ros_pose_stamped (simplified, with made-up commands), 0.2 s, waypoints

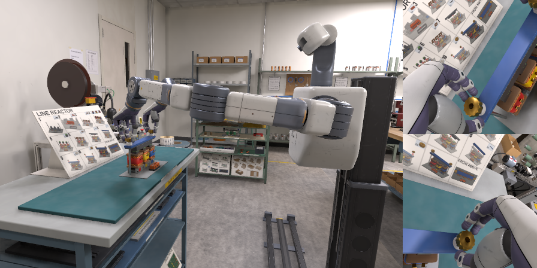R 747 -120 1029, -1 -1 -100, 90 -43 -1, 32, tips 16 23 124, 25 70 126, 6 71 126, -10 42 56, -22 41 51. L 750 92 1029, 0 1 -100, -87 49 1, 33, tips 14 -23 124, 24 -71 126, 6 -70 126, -10 -42 57, -22 -41 52. Base. Camera 276 977 1223, 20 -96 -18, -98 -21 2
right_pose: {position: {x: 0.7470, y: -0.1201, z: 1.0293}, orientation: {x: -0.847, y: -0.532, z: 0.007, w: 0.000}}
right_gripper: {position: 0.0323}
right_thumb: {thumb_x: 0.0160, thumb_y: 0.0234, thumb_z: 0.1244}
right_index: {index_x: 0.0247, index_y: 0.0703, index_z: 0.1258}
right_middle: {middle_x: 0.0060, middle_y: 0.0712, middle_z: 0.1256}
right_ring: {ring_x: -0.0100, ring_y: 0.0424, ring_z: 0.0562}
right_little: {little_x: -0.0220, little_y: 0.0415, little_z: 0.0510}
left_pose: {position: {x: 0.7495, y: 0.0923, z: 1.0287}, orientation: {x: -0.503, y: 0.864, z: 0.008, w: 0.002}}
left_gripper: {position: 0.0326}
left_thumb: {thumb_x: 0.0144, thumb_y: -0.0227, thumb_z: 0.1244}
left_index: {index_x: 0.0236, index_y: -0.0708, index_z: 0.1258}
left_middle: {middle_x: 0.0056, middle_y: -0.0697, middle_z: 0.1258}
left_ring: {ring_x: -0.0104, ring_y: -0.0419, ring_z: 0.0566}
left_little: {little_x: -0.0219, little_y: -0.0412, little_z: 0.0516}
base: {forward: 0.0000, left: 0.0000, turn_left: 0.000}

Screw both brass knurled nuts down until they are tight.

right_pose: {position: {x: 0.7456, y: -0.1202, z: 1.0293}, orientation: {x: -0.702, y: -0.712, z: 0.005, w: 0.004}}
right_gripper: {position: 0.0396}
right_thumb: {thumb_x: 0.0155, thumb_y: 0.0196, thumb_z: 0.1243}
right_index: {index_x: 0.0237, index_y: 0.0743, index_z: 0.1258}
right_middle: {middle_x: 0.0060, middle_y: 0.0737, middle_z: 0.1255}
right_ring: {ring_x: -0.0100, ring_y: 0.0424, ring_z: 0.0612}
right_little: {little_x: -0.0220, little_y: 0.0405, little_z: 0.0550}
left_pose: {position: {x: 0.7490, y: 0.0914, z: 1.0296}, orientation: {x: -0.685, y: 0.729, z: 0.004, w: 0.002}}
left_gripper: {position: 0.0397}
left_thumb: {thumb_x: 0.0150, thumb_y: -0.0191, thumb_z: 0.1243}
left_index: {index_x: 0.0237, index_y: -0.0747, index_z: 0.1258}
left_middle: {middle_x: 0.0066, middle_y: -0.0737, middle_z: 0.1258}
left_ring: {ring_x: -0.0104, ring_y: -0.0419, ring_z: 0.0616}
left_little: {little_x: -0.0210, little_y: -0.0382, little_z: 0.0556}
base: {forward: 0.0000, left: 0.0000, turn_left: 0.001}
